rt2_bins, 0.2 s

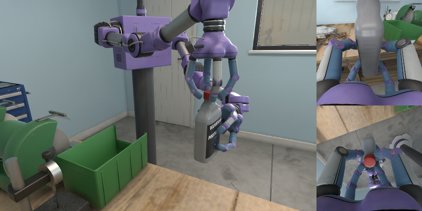R 789 -207 257, 0 0 -100, -81 58 0, 49, tips 0 -35 179, 33 0 179, 0 34 179, -34 0 179. L 779 -184 100, 27 -95 -16, -65 -30 70, 75, tips 0 48 178, 47 -3 177, 1 -47 178, -49 0 177. Camera 1202 -677 421, -79 53 -31, 56 83 -3

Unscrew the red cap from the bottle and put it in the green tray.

0 128 128 128 128 128 128 202 128 130 128 125 128 128 128 126 128 130 128 128 128 128 128 128 128 128 177 128 128 128 128 128 128 127 128 128 128 128 128
